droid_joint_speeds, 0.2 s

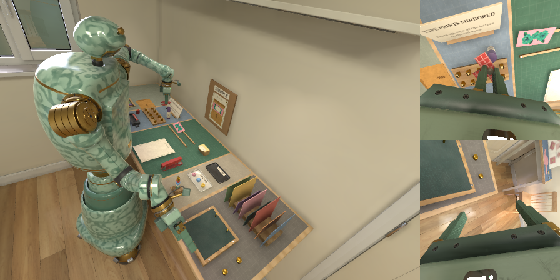R joints 25 -9 42 126 135 101 63, 436 -502 145, 56 -49 -67, 31 -63 72, 110. L joints 84 104 -91 125 111 -91 54, 292 474 137, 0 0 -100, 9 -100 0, 14. Torso joints 327. Base. Camera 392 -793 777, 17 79 -59, 98 -9 15

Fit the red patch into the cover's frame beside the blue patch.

[0.01, 0.01, 0.00, 0.01, -0.01, 0.02, -0.01, 0.00, 0.09, 0.83, -0.21, -0.01, 0.01, 0.16, -0.16, 1.00, -0.004, 0.000, 0.000, 0.00]
